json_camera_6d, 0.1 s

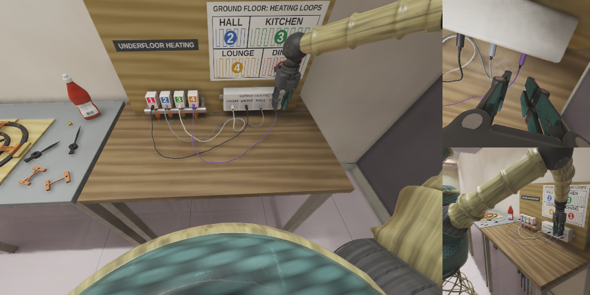R 256 -191 779, 0 65 76, 100 -3 2, 30. Base. Head -12 49. Camera 593, 0 -65 -76
{"arm": {"position": [0.256, -0.191, 0.779], "rotation": [-0.041, -0.755, 0.655, 0.999, -0.033, 0.024], "gripper": 0.030}, "base": [0.000, 0.000, 0.000], "head": [-0.217, 0.861]}

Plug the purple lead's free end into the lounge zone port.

{"arm": {"position": [0.259, -0.181, 0.722], "rotation": [-0.049, -0.753, 0.656, 0.999, -0.039, 0.030], "gripper": 0.060}, "base": [0.000, 0.000, 0.000], "head": [-0.215, 0.860]}
